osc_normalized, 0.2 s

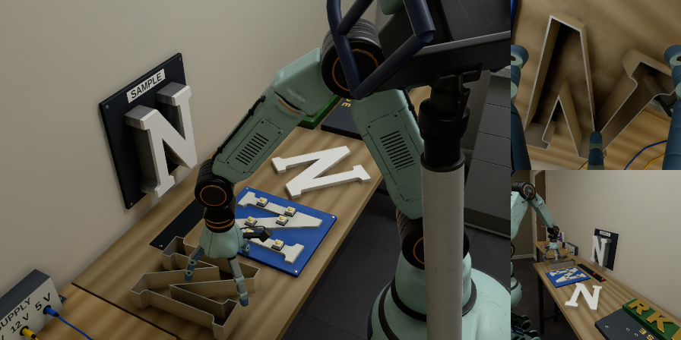R 358 111 931, 1 0 -100, 14 99 1, 142, tips 0 -82 147, 71 41 147, -70 41 147. Base. Camera -49 793 1798, 34 -72 -60, -92 -39 -5

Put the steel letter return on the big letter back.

[0.008, 0.032, -0.027, -0.003, 0.000, 0.037, -1.00, 0.000, 0.000, 0.000, 0.000, 0.000, 0.000, 0.000, 0.000, 0.000, 0.000, 0.000, 0.000]
